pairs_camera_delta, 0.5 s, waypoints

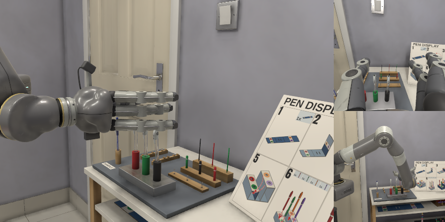R -51 -16 711, 82 -9 57, 58 16 -80, 109, tips 0 -68 183, 30 102 173, 0 65 184, -30 102 173. Base. Camera 1118, 3 -98 -19

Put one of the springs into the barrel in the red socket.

position x=+1 y=+0 z=+0 grip=+43 thumb thumb_x=+0 thumb_y=-21 thumb_z=-8 index index_x=+0 index_y=-16 index_z=+5 middle middle_x=+0 middle_y=+22 middle_z=-6 ring ring_x=+0 ring_y=-16 ring_z=+5 | base forward=+0 left=+0 turn_left=+0.0
